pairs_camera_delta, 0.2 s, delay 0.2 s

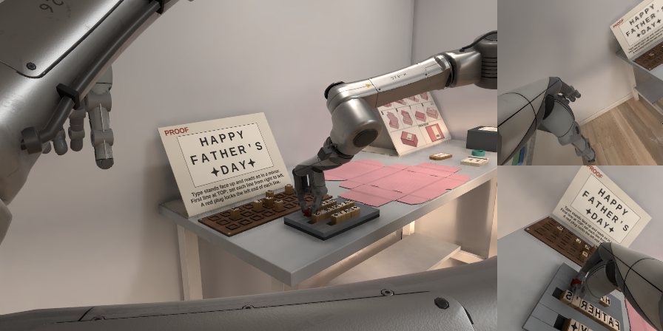R 137 98 899, 2 96 27, -61 -20 77, 1, tips 17 38 134, 17 63 135, 7 48 68, -11 47 60. L -179 -20 441, 5 97 25, 68 15 -72, 104, tips 9 10 133, 25 -112 135, 6 -113 135, -11 -113 131. Base. Camera 364, -5 -97 -25

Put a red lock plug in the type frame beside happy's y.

R: position x=-1 y=+1 z=+2 rotation rx=-0.1 ry=+0.1 rz=-0.3 grip=+2 thumb thumb_x=+0 thumb_y=-2 thumb_z=+0 index index_x=+0 index_y=+2 index_z=+0 middle middle_x=+0 middle_y=+0 middle_z=+1 ring ring_x=+0 ring_y=+0 ring_z=+0 | L: position x=-1 y=+0 z=+1 rotation rx=-0.1 ry=+0.0 rz=+0.0 | base forward=+0 left=+0 turn_left=+0.0
